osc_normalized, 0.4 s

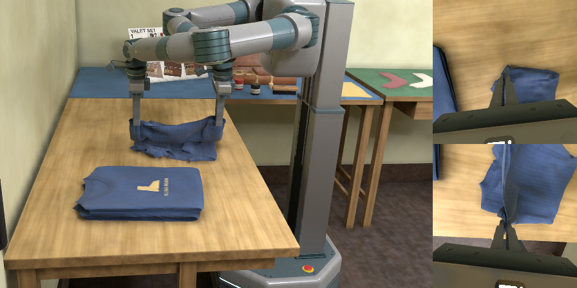R 334 204 118, 0 -13 -99, -1 -99 13, 7. L 622 201 120, 0 -13 -99, -1 -99 13, 4. Base. Camera 638 1882 710, -16 -91 -37, -99 16 5

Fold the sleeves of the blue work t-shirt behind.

[0.001, -0.026, 0.027, -0.006, -0.005, 0.002, 0.90, 0.000, -0.028, 0.025, -0.005, 0.001, -0.001, 0.91, 0.000, 0.000, 0.000]
